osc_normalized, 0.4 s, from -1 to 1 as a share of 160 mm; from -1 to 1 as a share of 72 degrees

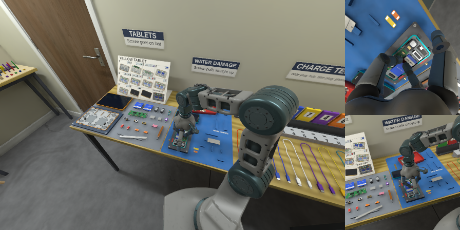R 441 89 43, 0 0 -100, 31 95 0, 6, tips 0 -13 157, 97 0 156, 0 13 158, -98 0 155. Base. Camera 21 161 632, 70 -2 -72, -3 -100 0

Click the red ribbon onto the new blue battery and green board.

[0.012, -0.005, -0.008, 0.000, 0.000, -0.007, 1.00, 0.000, 0.000, 0.000, 0.000, 0.000, 0.000, 0.000, 0.000, 0.000, 0.000, 0.000, 0.000, 0.000, 0.000, 0.000]
